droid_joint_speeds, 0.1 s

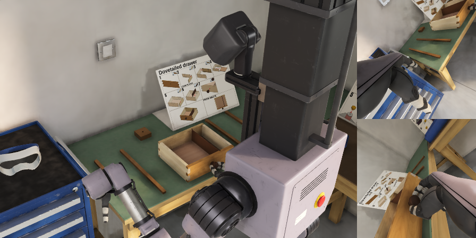R joints -8 -1 74 -104 -46 -144, 496 -335 47, 99 -15 0, -14 -97 -21, 24, tips 14 27 124, 22 66 125, 5 65 125, -12 42 57, -28 39 52. L joints 21 -1 111 20 -100 -26, 531 206 159, 0 0 -100, -82 57 0, 96, tips 15 12 123, 26 -106 124, 5 -106 126, -16 -107 122, -39 -99 105. Torso joints 455. Base. Camera -457 848 1281, 59 -59 -55, -71 -71 1

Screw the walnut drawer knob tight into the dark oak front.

[-0.14, -0.14, 0.78, 2.18, 0.50, -0.70, 0.90, 0.000, 0.000, 0.000, 0.000, 0.000, 0.000, 0.000, 0.000, 0.000, 0.000, 0.000, 0.000, 0.000, 0.000, 0.000, 0.00, 0.00, 0.00, 0.00, 0.00, 0.00, 0.00, 0.000, 0.000, 0.000, 0.000, 0.000, 0.000, 0.000, 0.000, 0.000, 0.000, 0.000, 0.000, 0.000, 0.000, 0.000, 0.000, 0.000, 0.000, 0.00]
